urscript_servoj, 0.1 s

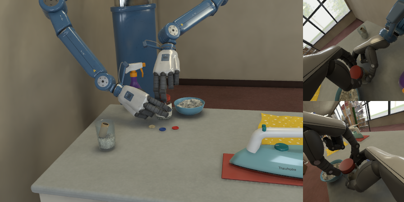R joints 13 46 -61 69 16 21 93, 591 -274 927, 11 81 -58, 99 -14 0, 63, tips 22 24 177, 34 108 178, 9 107 178, -14 61 79, -31 60 72. L joints 47 1 -97 71 18 -46 55, 593 -269 986, 1 1 -100, -74 67 0, 56, tips 24 -24 177, 34 -101 178, 8 -101 178, -14 -61 80, -31 -59 72. Torso joints 815. Camera 1716 -979 1468, -81 47 -36, 52 85 -5
servoj([0.2299, 0.8000, -1.0686, 1.2019, 0.2784, 0.3665, 1.6206]) # right
rq_move(138) # right
set_thumb([0.022, 0.024, 0.177]) # right
set_index([0.034, 0.108, 0.178]) # right
set_middle([0.009, 0.107, 0.178]) # right
set_ring([-0.014, 0.061, 0.079]) # right
set_little([-0.031, 0.060, 0.072]) # right
servoj([0.8173, 0.0091, -1.6864, 1.2383, 0.3084, -0.8043, 0.9534]) # left
rq_move(151) # left
set_thumb([0.024, -0.024, 0.177]) # left
set_index([0.034, -0.101, 0.178]) # left
set_middle([0.008, -0.101, 0.178]) # left
set_ring([-0.014, -0.061, 0.080]) # left
set_little([-0.031, -0.059, 0.072]) # left
set_torso([0.815])

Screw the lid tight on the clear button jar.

servoj([0.2333, 0.8017, -1.0749, 1.1989, 0.2752, 0.3729, 1.6234]) # right
rq_move(165) # right
set_thumb([0.021, 0.062, 0.168]) # right
set_index([0.032, 0.088, 0.175]) # right
set_middle([0.008, 0.089, 0.172]) # right
servoj([0.8195, 0.0096, -1.6879, 1.2375, 0.3147, -0.8015, 0.9474]) # left
rq_move(149) # left
set_thumb([0.024, -0.023, 0.177]) # left
set_index([0.034, -0.103, 0.178]) # left
set_middle([0.008, -0.103, 0.178]) # left
set_ring([-0.015, -0.061, 0.079]) # left
set_little([-0.030, -0.059, 0.072]) # left
